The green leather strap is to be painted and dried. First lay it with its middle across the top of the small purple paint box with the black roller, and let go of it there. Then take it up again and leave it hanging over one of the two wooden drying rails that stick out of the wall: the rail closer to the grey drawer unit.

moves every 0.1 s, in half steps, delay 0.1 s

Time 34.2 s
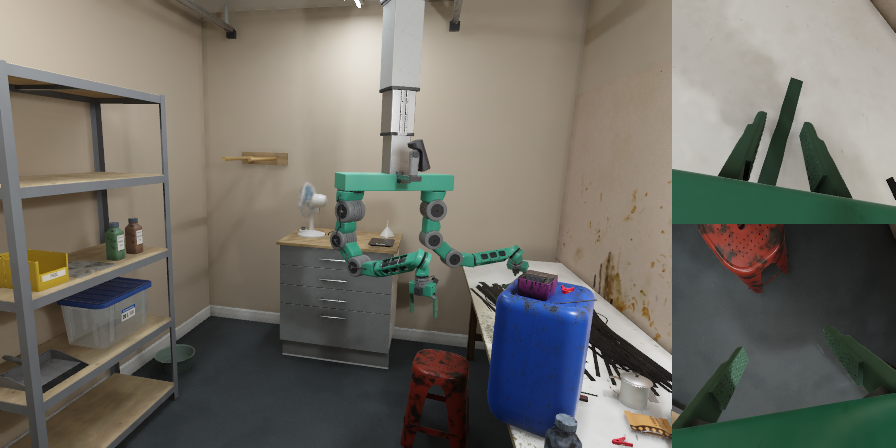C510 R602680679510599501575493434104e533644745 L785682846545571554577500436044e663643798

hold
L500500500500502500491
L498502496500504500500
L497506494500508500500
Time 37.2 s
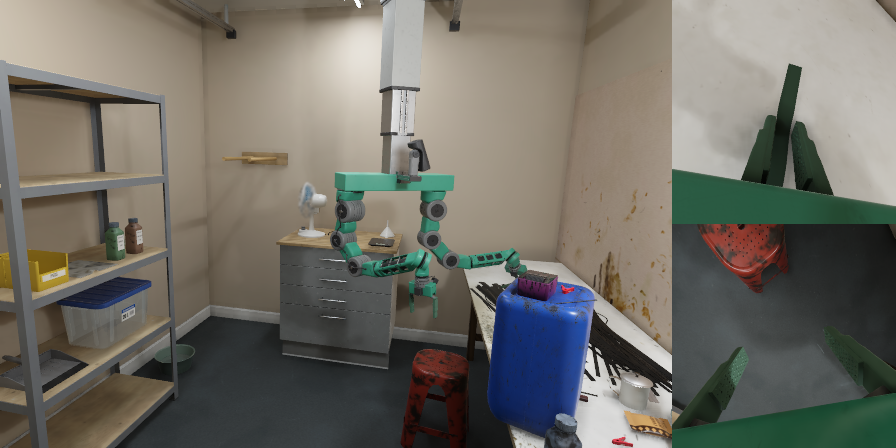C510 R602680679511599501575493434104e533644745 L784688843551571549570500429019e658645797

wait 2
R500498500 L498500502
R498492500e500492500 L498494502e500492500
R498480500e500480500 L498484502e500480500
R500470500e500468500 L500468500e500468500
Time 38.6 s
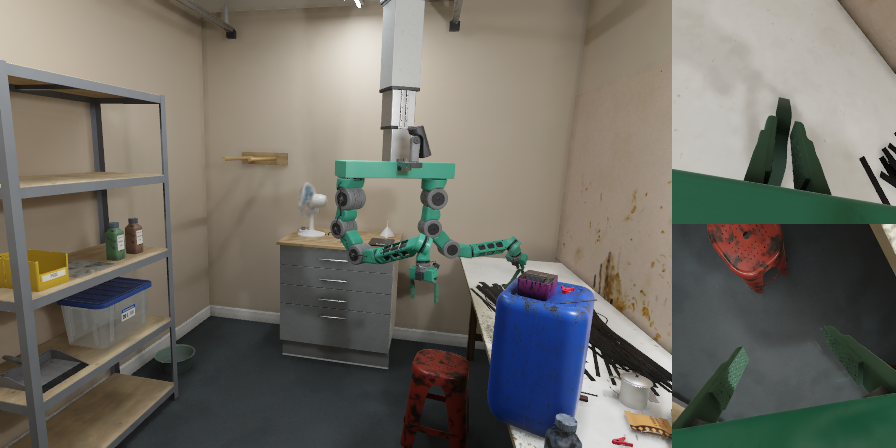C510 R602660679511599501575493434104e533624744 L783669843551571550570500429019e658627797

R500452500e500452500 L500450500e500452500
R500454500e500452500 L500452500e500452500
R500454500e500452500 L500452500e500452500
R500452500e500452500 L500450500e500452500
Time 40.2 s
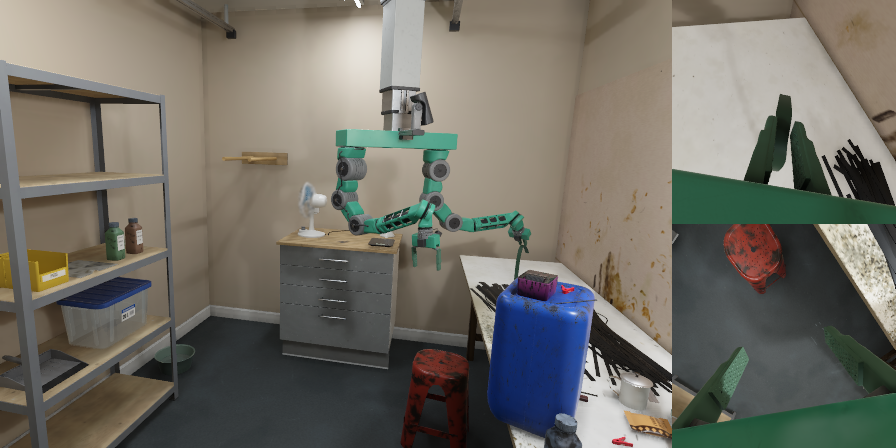C510 R602624679511599501575493434104e533588744 L783632843551571550570500429019e658590797

R500472500e498464502 L500472500e500462500
R500482502e498478502 L500484500e500476500
hold
hold
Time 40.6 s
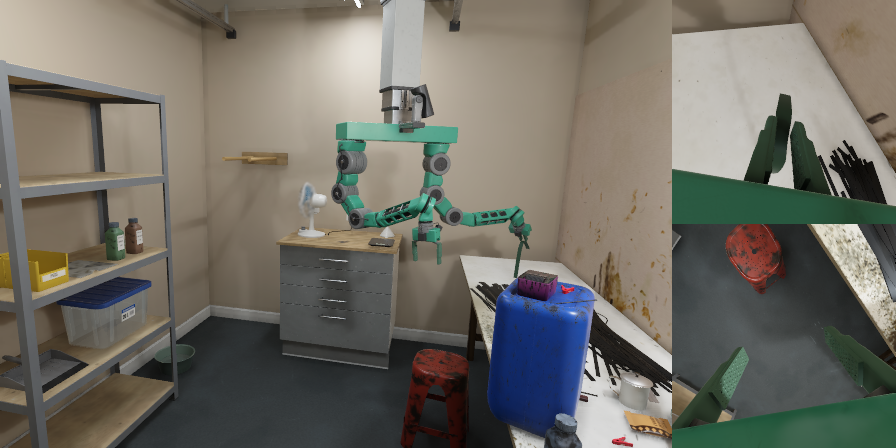C510 R602619679510599501575493434104e533583745 L783628843551571550570500429019e658585797

hold
hold
hold
hold
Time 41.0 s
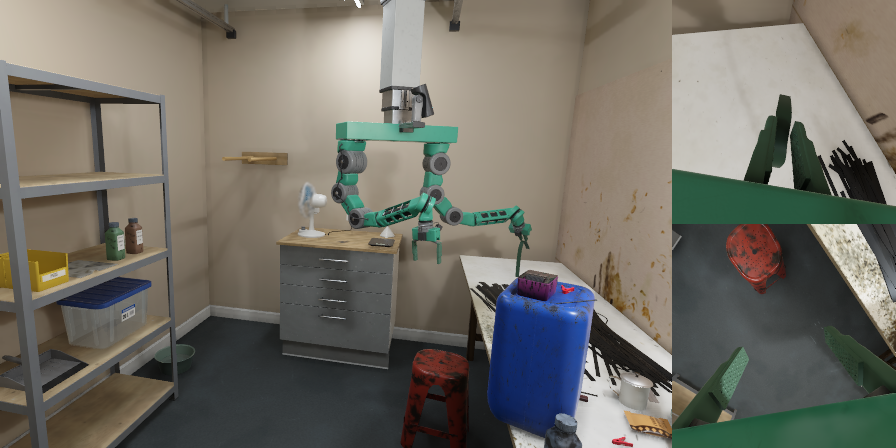C510 R602619680511599501575493434104e533583745 L784627843551571550570500429019e658584797

hold
hold
hold
L501484490
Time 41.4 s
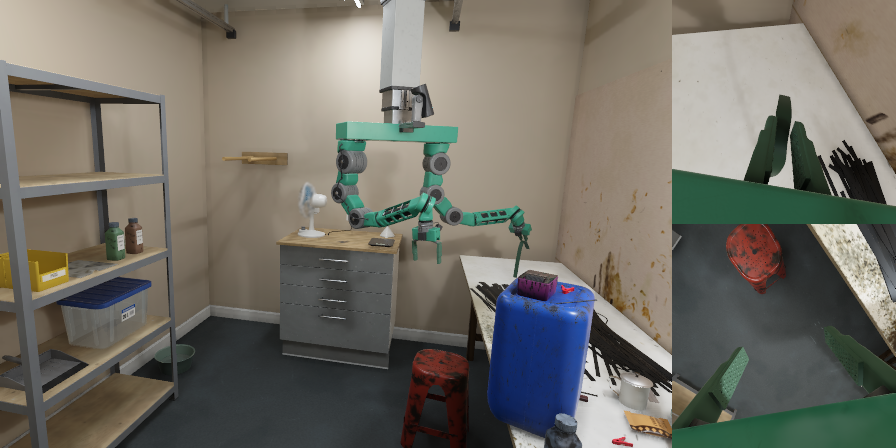C510 R602619680511599501575493434104e533583745 L784627843551571550570500429019e658584797

L504468478500498500500
R500500498 L508446463500496500500
L509434453500496500500
L510414443500494500500
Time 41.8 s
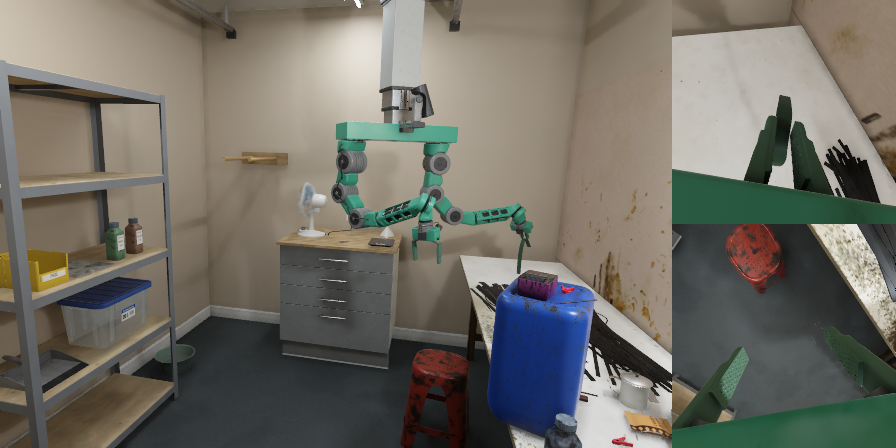C510 R602619679510599501575493434104e533583744 L784621839550571550571500430019e659583796

L511406437500494500500
L514396431500494500500
L514394429500494500500
L512394429500492502500
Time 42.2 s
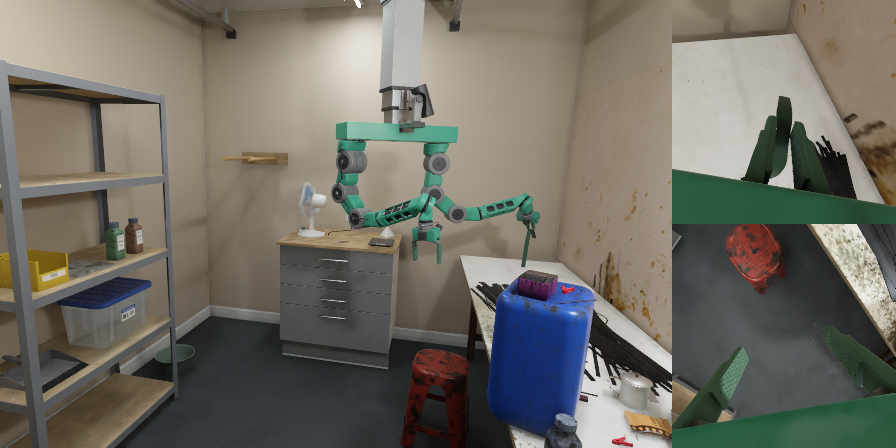C510 R602619679510599501575493434104e533583744 L786603827548570552574500432019e665579793

L512396429500492502500
L512398429500492502500
L512394429500492500500
L512396429500492500500
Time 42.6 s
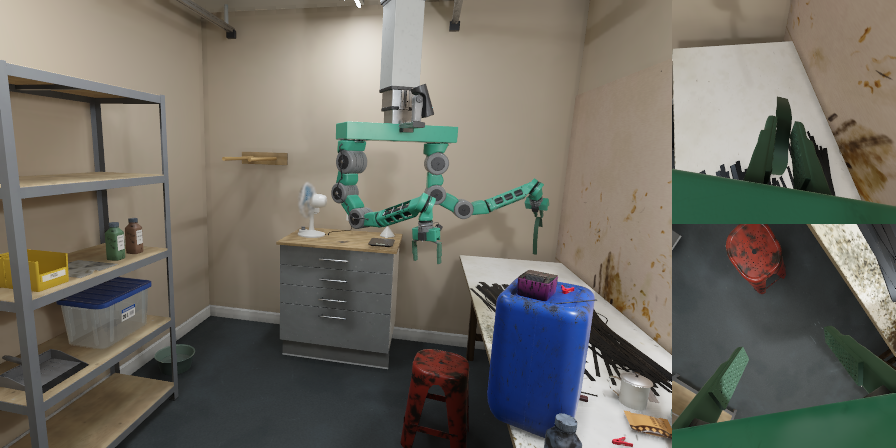C510 R602619679510599501575493434104e533583744 L789583813545571555577500436019e673571788

L514396429500494500500
L514396429500494500500
L512394429500494500500
L512394429500492500500
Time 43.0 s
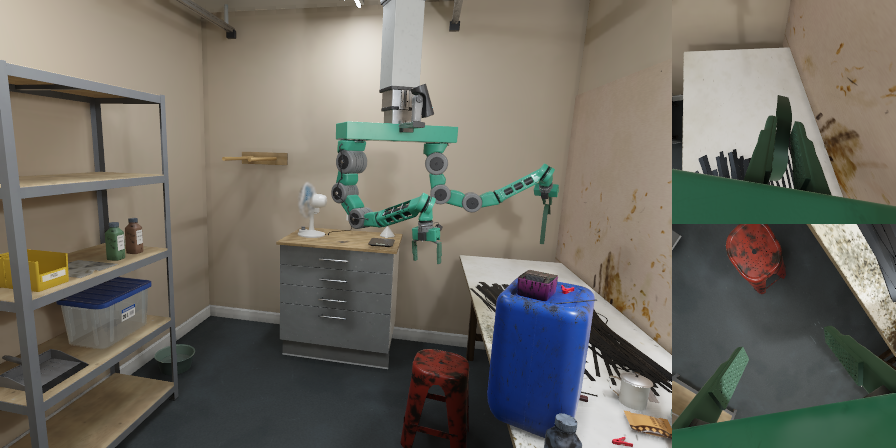C510 R602619679511599501575493434104e533583744 L791563799543570557580500440019e683559781

L512396429500492500500
L512400431500494500500
L511406437500494500500
L511414441
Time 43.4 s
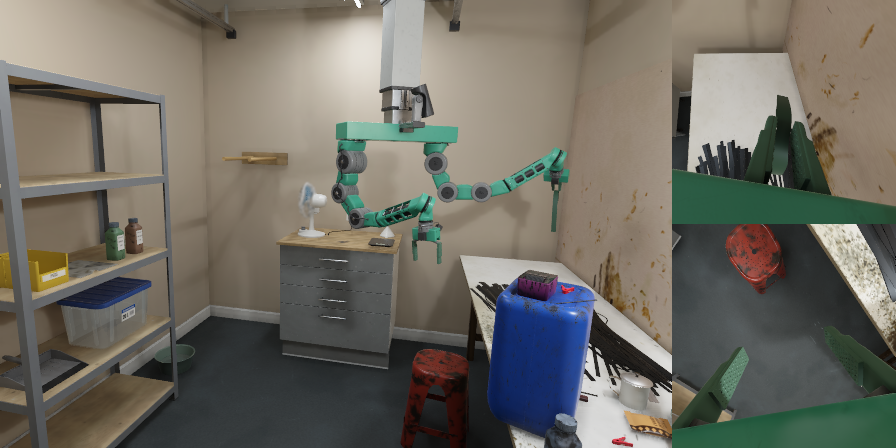C510 R602619679511599501575493434104e533583744 L793543786540570559582500443019e691544773

L510422447500496500500
L507432454498496500500
L506442460498496500500
L505454468
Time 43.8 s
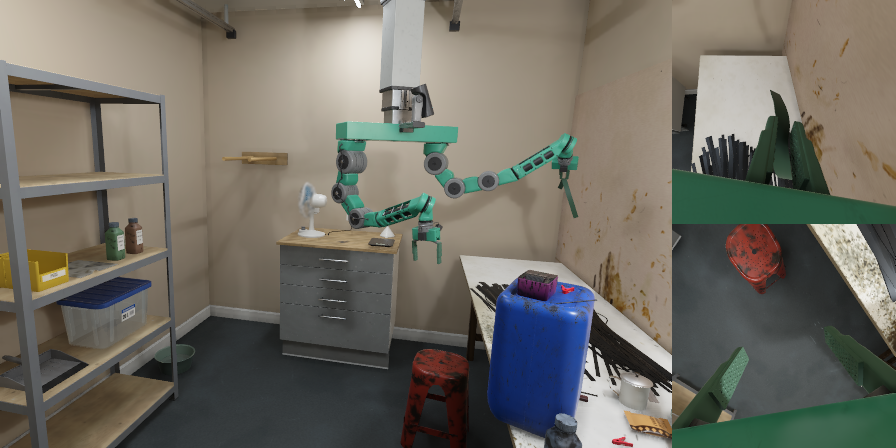C510 R602619679511599501575493434104e533583744 L795528776538571560584500446017e695530768

L505464474500498500500
L502478486
L501490494
hold
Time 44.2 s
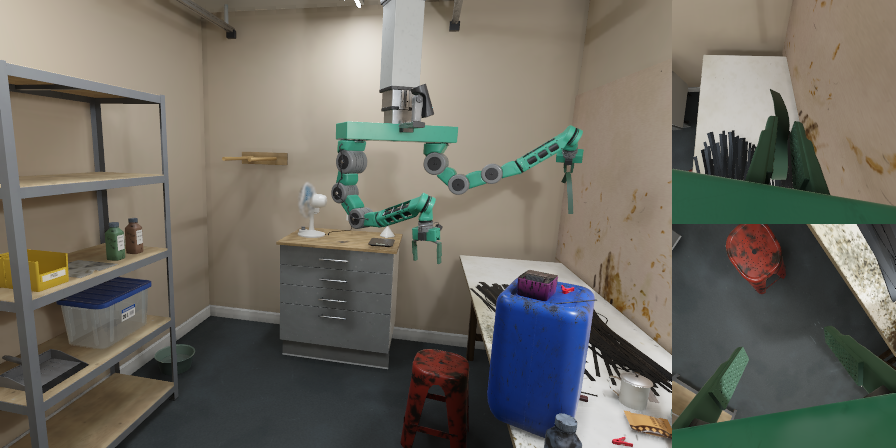C510 R602619679511599501575493434104e533583744 L796522772537571560585500447017e696524766

hold
hold
hold
hold
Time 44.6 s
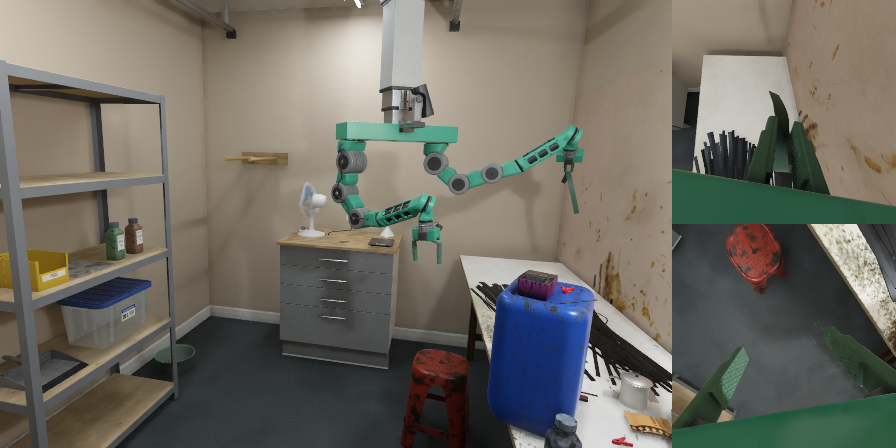C510 R602619679511599501575493434104e533583744 L796522772538571560585500447017e696525766

hold
hold
hold
hold
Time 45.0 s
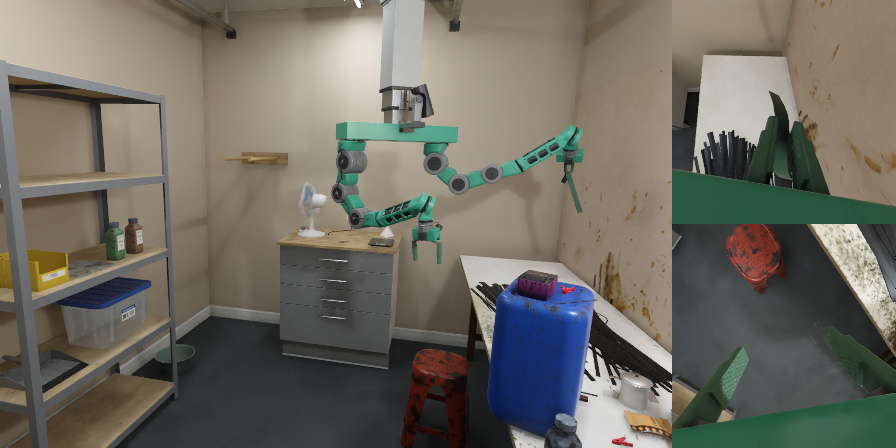C510 R602619679511599501575493434104e533583744 L796522772538571560585500447017e696525766

hold
hold
hold
hold
